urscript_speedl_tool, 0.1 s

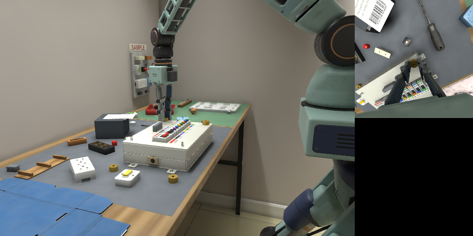R -50 221 968, 0 100 0, 63 0 78, 25. Base. Camera 1093, 0 23 97, 100 2 0

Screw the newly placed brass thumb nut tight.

speedl(in_tool([0.000, 0.000, 0.000, 0.00, 0.00, 0.00]), a=5)
rq_move(188)
set_base([0.000, 0.000, 0.00])
